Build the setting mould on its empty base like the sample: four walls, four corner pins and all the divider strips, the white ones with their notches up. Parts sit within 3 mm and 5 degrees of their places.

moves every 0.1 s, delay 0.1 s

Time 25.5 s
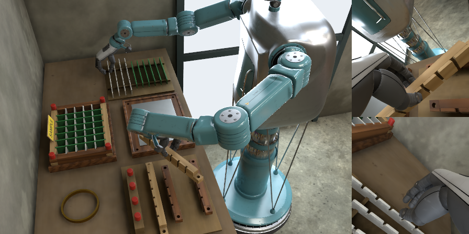C543 R422748596500600500403500478012t515533624i521560625m504560625e516696613 L496734459499600497430497429019t516470624i521436625m505436626e540669422

L492499513500481502500e502497497
L492500513499481501500
L491500513499481501500
L491500513500481501500
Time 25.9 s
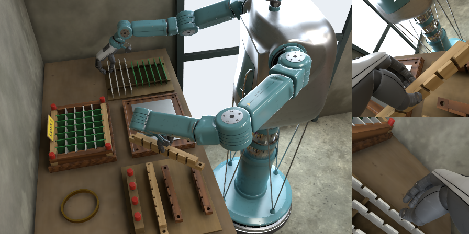C543 R422748596500600500402500478012t515533624i521560625m504560625e516696613 L492734465498600495455495411019t516470624i521436625m505436626e541669421

L491499513500481501500
L491499513499480501500
L491499514499480500500
L491500513499481500500e500495499
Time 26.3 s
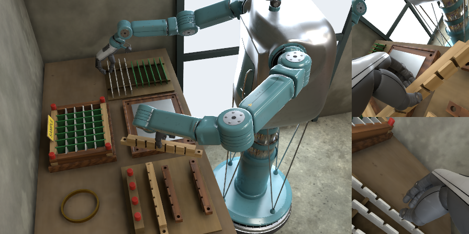C543 R422748596500600500403500478012t515533624i521560625m504560625e516696613 L488734470498600494479494402019t516470624i521436625m505436626e542669420

L491500513499481500500
L492499513499481501500
L491499514499481501500
L491500513499481500500
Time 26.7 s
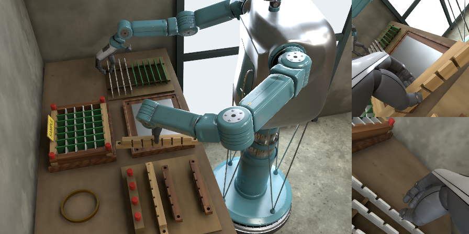C543 R421748596500600500403500478012t515533624i521560625m504560625e516696613 L484734476500600492507492401019t516470624i521436625m505436626e542667420

L491500513499481500500
L491500513499480500500
L491499514499480500500e493490506
L491499514500481500500e493489507
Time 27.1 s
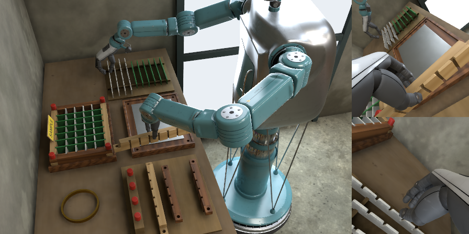C543 R421748596500600500403500478012t515533624i521560625m504560625e516696613 L481734481502600490535490407019t516470624i521436625m505436626e540665421

L491499513500481500500t500485496m500507497
L491500513499480499500
L491500513499480499500
L490499513499480500500
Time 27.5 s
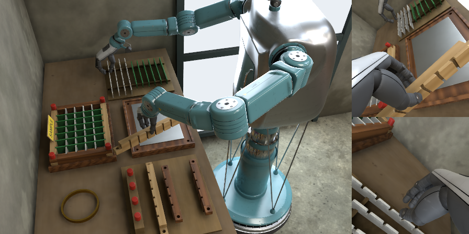C543 R422748596500600500402500478012t515533624i521560625m504560625e516695612 L476734487507599490562488423019t515470624i521436625m504436625e536661426

L491499513499481500500
L491499513499481499500
L491500513499480499500
L491500513500480499500e488494517
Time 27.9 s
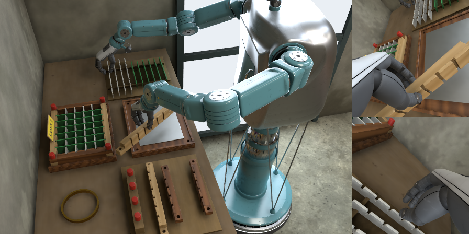C543 R422748596500600500402500478012t515533624i521560625m504560625e516695612 L473734493510599491581487443019t515470624i521436625m504436625e531659432

L491499513500480500500e488495518
L491499513499480500500
L491500513499480499500
L491500513500481499500
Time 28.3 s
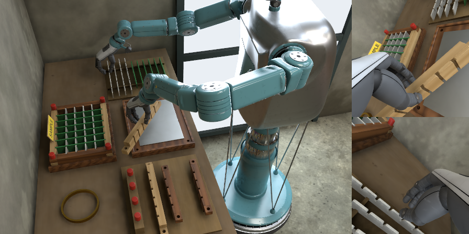C543 R422748596500600500402500478012t515533624i521560625m504560625e516696613 L469734498513599493594486469019t515470624i521436625m504436625e526658440

L491501513500481499500
L491501513500481499500
L490502513500480499500
L489503516500480499500
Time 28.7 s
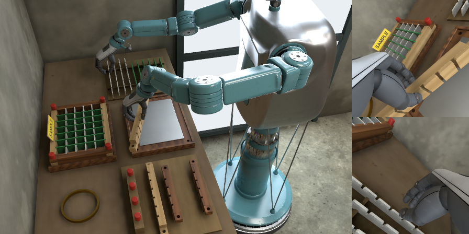C543 R422748596500600500402500478012t515533624i521560625m504560625e516696613 L466735503516599497598484493019t515470624i521436625m504436625e523659446

L487506519500482499500
L485513523500486500500e489510539
L484520524500491500500
L488523517499495500500
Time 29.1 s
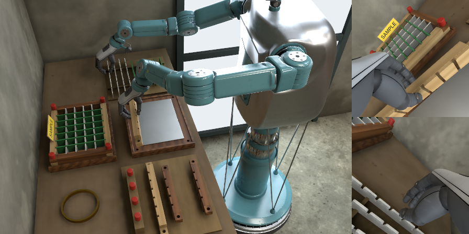C543 R422748596500600500403500478012t515533624i521560625m504560625e516696613 L459739513518598502596482520019t515470624i521436625m504436625e518665464

L494522508
L498514502500500501500
hold
hold
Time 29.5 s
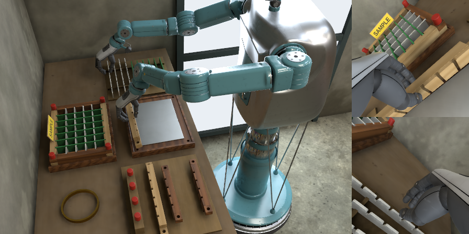C543 R422748596500600500403500478012t515533624i521560625m504560625e516696613 L457746516518598502596482523019t515470624i521436625m504436625e518669469

hold
L499502501501502501500
L499505501
L499507501501502500500
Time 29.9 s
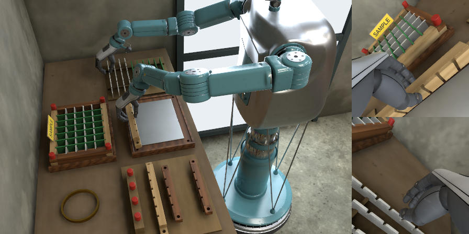C543 R422748596500600500403500478012t515533624i521560625m504560625e516696613 L456747516517599502596483521019t515470624i521436625m504436625e518670468

L499507501
L499504502
L499502503
L499502502501499501500
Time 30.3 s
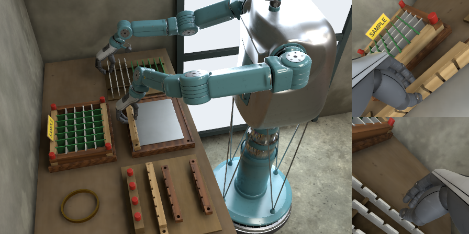C543 R422748596500600500403500478012t515533624i521560625m504560625e516696613 L456749517517599503596483520019t515470624i521436625m504436625e518672469

L499502500502499501500
L497502498502500500500
L496501498501500501500
L499501499499500506500
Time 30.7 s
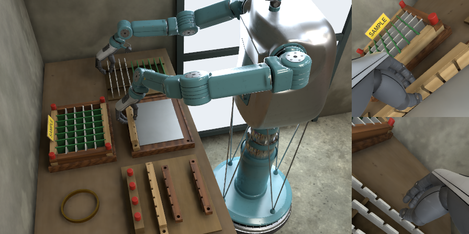C543 R422748596500600500403500478012t515533624i521560625m504560625e516696613 L455750517516599505596483520019t515470624i521436625m504436625e518672469

L503501499497500511500
L505501500497500512500t501484495i500508498m500506498e500495494
L504501500498500510500e500496496
L502501500499500506500e500498498
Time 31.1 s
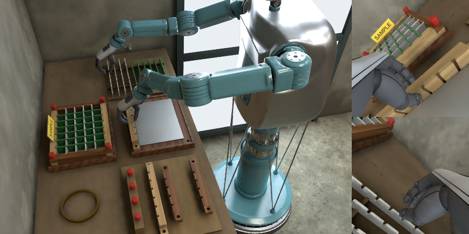C543 R422748596500600500402500478012t515533624i521560625m504560625e516696613 L456751517505600502598495520019t515471624i521437625m504437625e518671467

hold
hold
hold
L500501499t501492498i500504499m500503499
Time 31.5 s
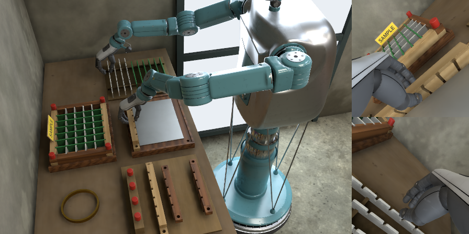C543 R422748596500600500403500478012t515533624i521560625m504560625e516696613 L456751517499600501598500520019t515470624i521436625m504436625e518671466

Lt500499500i500499500m500500501
Lt500501500m500499500
Lt500501500i500498500m500498500
Lt500501500i500498500m500497500
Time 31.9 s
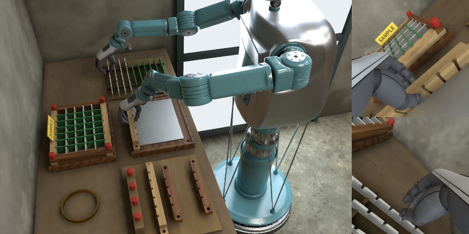C543 R422748596500600500403500478012t515533624i521560625m504560625e516696613 L456751517499600501598500520023t515473625i521435625m504435626e518671466

Lt500502500i500497500m500497500
Lt500505499i500496500m500495499
Li500496500
Lt500503500m500497500
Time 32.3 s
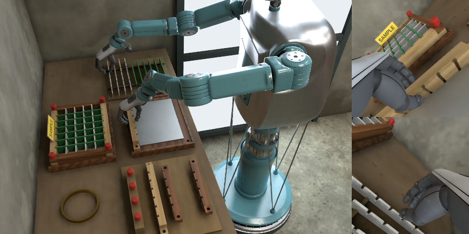C543 R422748596500600500403500478012t515533624i521560625m504560625e516696613 L456751517499600501598500521031t515477624i521431625m504430625e518671466

hold
L500493501
L500482500t500499500
L503472492
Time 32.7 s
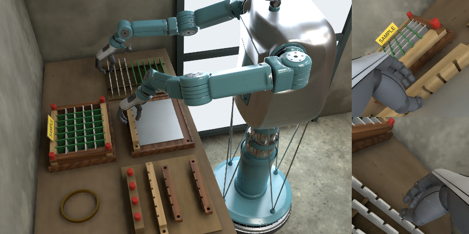C543 R421748596500600500403500478012t515533624i521560625m504560625e516696613 L456748517499600501598501520033t515478624i521430625m504429625e518669465

L507469479
L511475464e508476462
L515487453e513481456
L517496448499499499500
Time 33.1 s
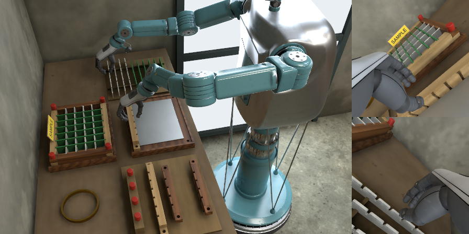C543 R422748596500600500403500478012t515533624i521560625m504560625e516696613 L461738503499600501598501520033t515477624i521430625m504429625e521660450

L517499447
L517500446e524494456
L517501446e527494458
L517500446e530495460
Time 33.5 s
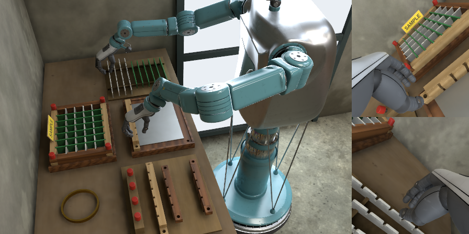C543 R422748596500600500403500478012t515533624i521560625m504560625e516696613 L467738483499600501598501521033t515477624i521430625m504429625e528658436

L517500446e532497463
L517501447e535497465
L517500447500499500500e538500467
L517500446e542507468
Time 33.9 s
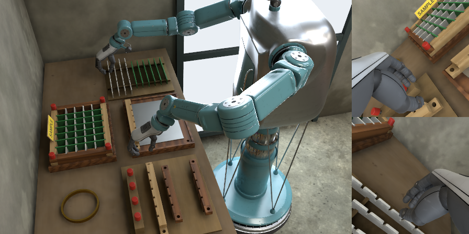C543 R422748596500600500402500478012t515533624i521560625m504560625e516695612 L475738458499600501598501522033t515477624i521430625m504429625e547657416

L517501446499499499500e542508472
L516505448e537506479
L515510452e535509483
L512517462e525512489
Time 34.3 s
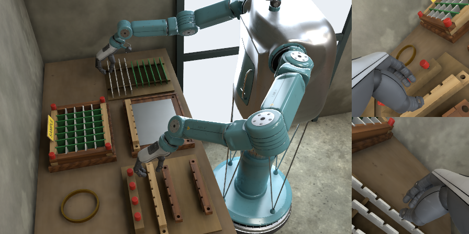C543 R422748596500600500403500478012t515533624i521560625m504560625e516695613 L482740436500600500597500522033t515477624i521430625m504429625e563660406

L508524476
L503521488
L501511496
hold
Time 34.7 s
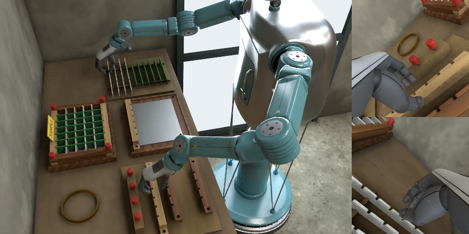C543 R421748596500600500403500478012t515533624i521560625m504560625e516696613 L485747429500600500597500522033t515477624i521430625m504429625e566664405

hold
hold
L499510501
L499519501
L500521501
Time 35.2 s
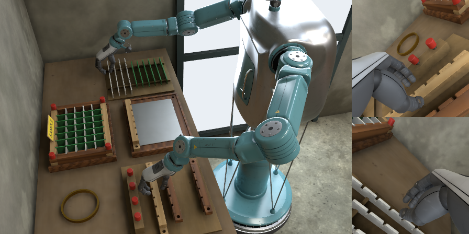C543 R422748596500600500402500478012t515533624i521560625m504560625e516696613 L485750430500600500597500522033t515477624i521430625m504429625e564666406

L500515501
L500508500
L500503500
hold
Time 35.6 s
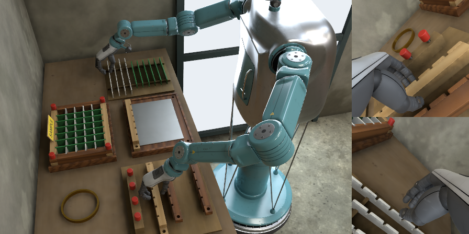C543 R422748596500600500403500478012t515533624i521560625m504560625e516696613 L484755430500600500597500522033t515477624i521430625m504429625e563667407

Lt500498500i500502500m500503500
Lt500495500i500504500m500505500
Lm500505500
Lt500496500i500504500m500505500
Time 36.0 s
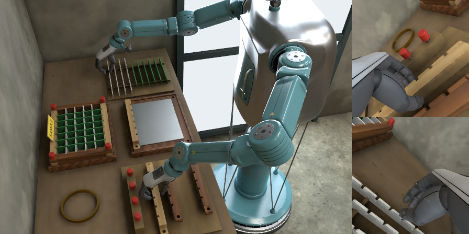C543 R422748596500600500403500478012t515533624i521560625m504560625e516696613 L485756430500600500597500522027t515474624i521432625m504433625e563668407

Lt500496500i500504500m500505500
Lt500496500i500504500m500505500
Lt500501500i500504500m500500499
Lt500496499i500501500m500502499
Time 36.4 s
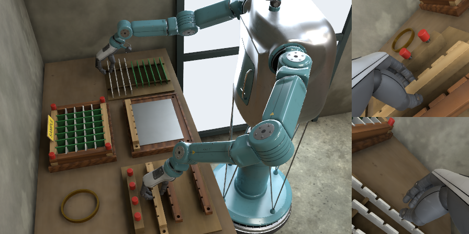C543 R422748596500600500403500478012t515533624i521560625m504560625e516696613 L485755430500600500597500522022t515473625i521436626m504436625e563667407

Lt501489497i500505498m500504498
Lt502482495i500508497m500506498
L500498500i500509497
L500489500t501483495i499509497m500507498
L500477500
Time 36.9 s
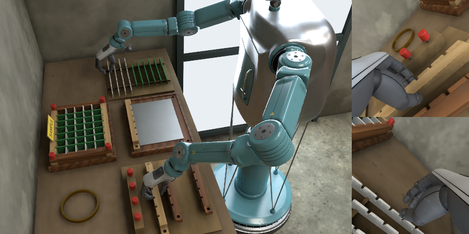C543 R421748596500600500403500478012t515533624i521560625m504560625e516696613 L485754430500600500597500523019t515471624i521437625m504437625e564667407

L500464502
L501456507i500510497e511483495
L505460522e505486498
L509471538500500501500e497490501
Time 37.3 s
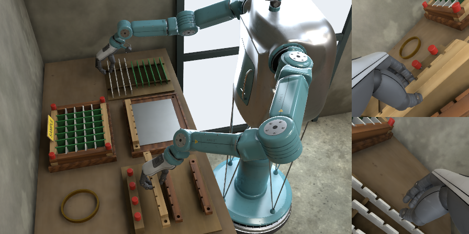C543 R422748596500600500403500478012t515533624i521560625m504560625e516696613 L485738434500600500597500523019t515471624i521437625m503437626e568661405

L511485549500500502500
L511495553500500503500
L512500554500500503500
L513500555500500503500
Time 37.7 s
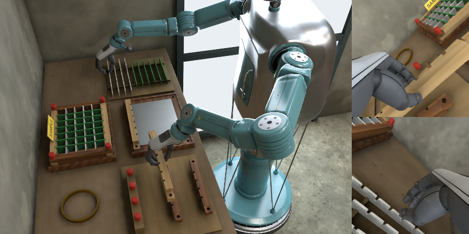C543 R422748596500600500402500478012t515533624i521560625m504560625e516696613 L489734452496600499597504523019t515471624i521437625m503437626e563661406

L513500555500500503500e463504522
L512500555500500503500e461505525
L512500554500500503500e459508532
L513501554500500503500e459510536
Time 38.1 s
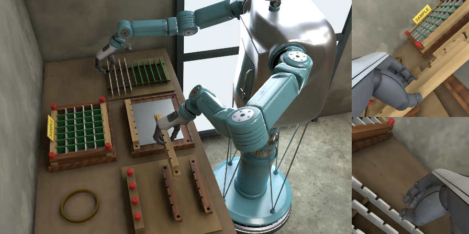C543 R421748596500600500403500478012t515533624i521560625m504560625e516696613 L494734476492600499597508523019t515471624i521437625m503437626e548663415

L513500554500501503500e461512542
L513500554500501503500e463513547
L512500555500500503500e466515551
L512502554499500503500e470517556
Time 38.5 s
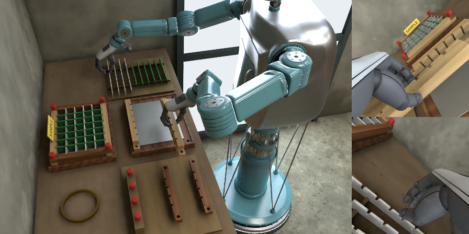C543 R422748596500600500402500478012t515533624i521560625m504560625e516696613 L500734501486599499597514522019t515471624i521437625m503437626e528669437

L512505554499500503500e476518558
L512510551500500502500e484521557
L510516544e491521548
L508522534500501501500e497520538
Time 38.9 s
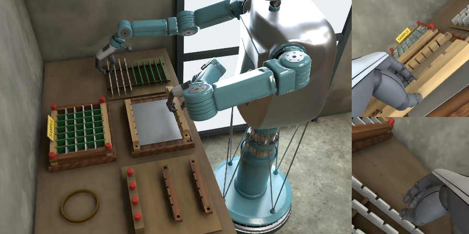C543 R422748596500600500403500478012t515533624i521560625m504560625e516696613 L504737521483599498596517523019t515471624i521437625m503437626e521676456

L505525520e501518524
L503523509e502514512
L501515502
hold
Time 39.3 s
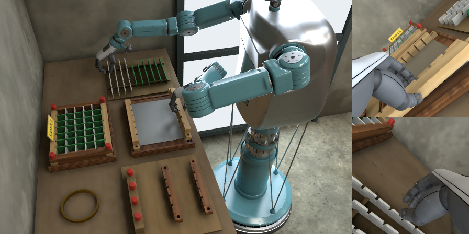C543 R422748596500600500403500478012t515533624i521560625m504560625e516696613 L506748528483598498596517522019t515471624i521437625m503437626e521684468

hold
hold
L501502501499501501500
L501505503497502501500t500484495
L501506502497502501500
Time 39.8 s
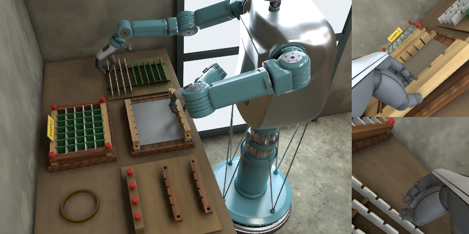C543 R422748596500600500403500478012t515533624i521560625m504560625e516696613 L506748528482598497596518521019t515471624i521437625m503437626e521684468

L501506501
L501504498
L501502497
L501502499499500500500
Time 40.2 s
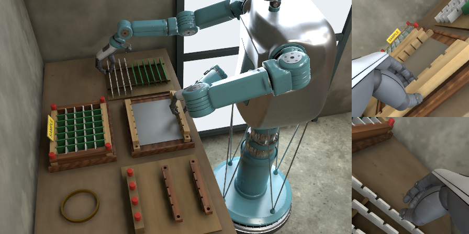C543 R422748596500600500403500478012t515533624i521560625m504560625e516696613 L506751528481598495596519519019t515471624i521437625m503437626e521685469

L502503501498499499500
L504502501
L504500501500500499500
L501501501501500495500
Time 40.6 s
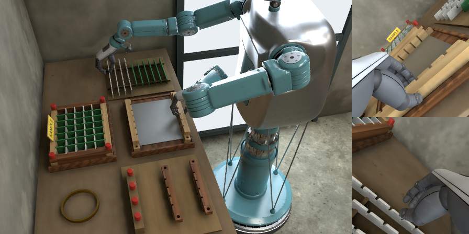C543 R421748596500600500403500478012t515533624i521560625m504560625e516696613 L507751529482598493596519520019t515471624i521437625m503437626e521686470

L497501500502500490500
L495502499503500488500
L495501499503500490500e499493489
L497500499501500494500
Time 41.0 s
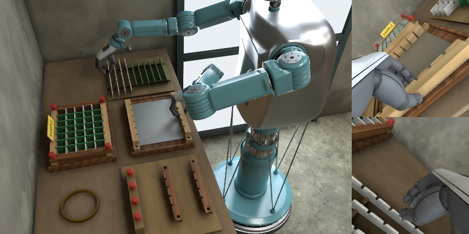C543 R421748596500600500403500478012t515533624i521560625m504560625e516696613 L507752529495600497598505520019t515471624i521437625m503437626e521685466

hold
hold
L500500500t500488497i500507498m501505498
Lt500496499i500502499m500502499
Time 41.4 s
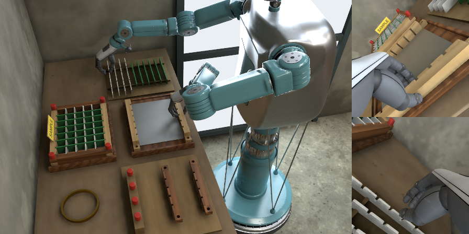C543 R422748596500600500403500478012t515533624i521560625m504560625e516696613 L506752528499600497598502520019t515471624i521437625m504437626e521684466

Lt500501500i500499500m500499500
Lt500501500i500499500m500499500
Lt500502500i500498500m500498500
Lt500502500i500498500m500498500
Lt500505500i500495500m500493500
Lt500504500m500494500
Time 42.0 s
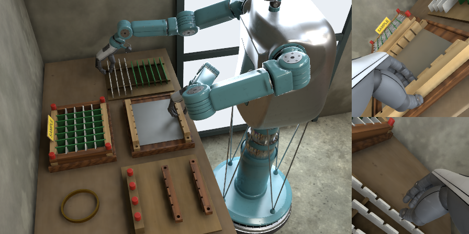C543 R422748596500600500403500478012t515533624i521560625m504560625e516696613 L506752528499600497598502520027t515475624i521433625m504433626e521684466

hold
hold
L500498500i500499500m500500499
L500489500
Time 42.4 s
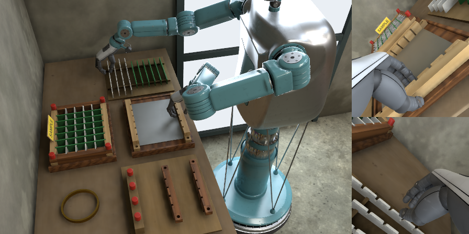C543 R422748596500600500403500478012t515533624i521560625m504560625e516696613 L506752528499600497598502520033t515477624i521430625m504428626e521684466

L499478498
L498469488
L498467475e500476472
L497477461e506478459
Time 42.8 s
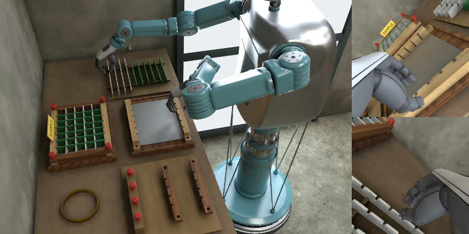C543 R422748596500600500403500478012t515533624i521560625m504560625e516696613 L506741523498600497598502520033t515477624i521429625m504429625e520677459

L496489452501500500500e514484449
L495498447e520488445
L495500446500499499500e525488446
L495500445500499499500e531488448
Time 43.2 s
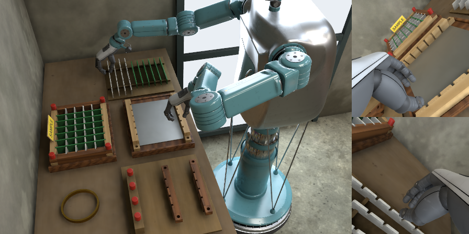C543 R422748596500600500403500478012t515533624i521560625m504560625e516696613 L504738502499600498598502520033t515477624i521429625m504429625e528671437

L495499446e536488450
L496500446e540490454
L495500446500499500500e543490458
L495500446e546491462
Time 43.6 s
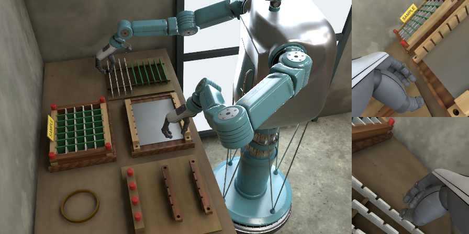C543 R422748596500600500403500478012t515533624i521560625m504560625e516696613 L502738479499600499598501521033t515477624i521429625m504429625e545667417

L495500446501499499500e548491467
L495500446
L495500446
L495501446500499500500
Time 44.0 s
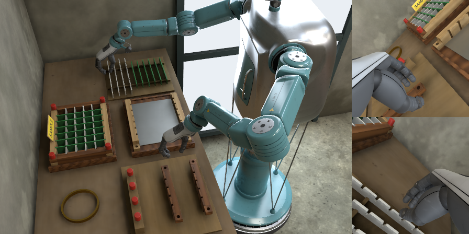C543 R422748596500600500403500478012t515533624i521560625m504560625e516696613 L500738456500600500598500522033t515477624i521429625m504429625e565664406

L495503446
L496509450
L496516457
L497523471
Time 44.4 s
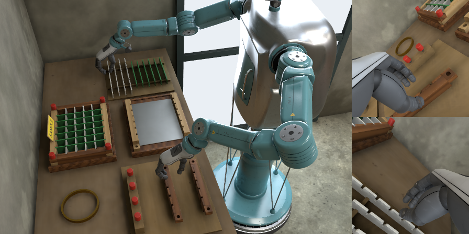C543 R422748596500600500403500478012t515533624i521560625m504560625e516696613 L499741435500600500597500522033t515477624i521429625m504429625e578664402

L498524484
L500516494
hold
hold
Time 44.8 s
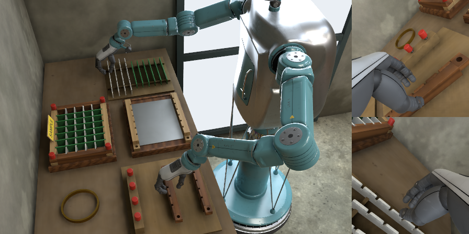C543 R422748596500600500403500478012t515533624i521560625m504560625e516696613 L498748431500600500597500522033t515477624i521429625m504429625e578666402

L500500501
hold
L500506501e495498501
L499515501501499500500
L498520501
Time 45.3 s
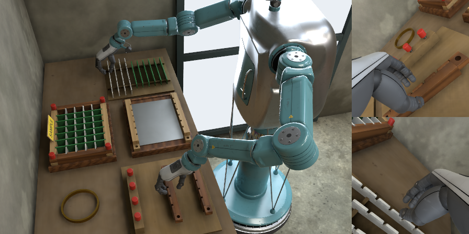C543 R422748596500600500402500478012t515533624i521560625m504560625e516696613 L498750431500600500597500522033t515477624i521429625m504429625e577666402

L500519501
L500512500
L500505500
hold
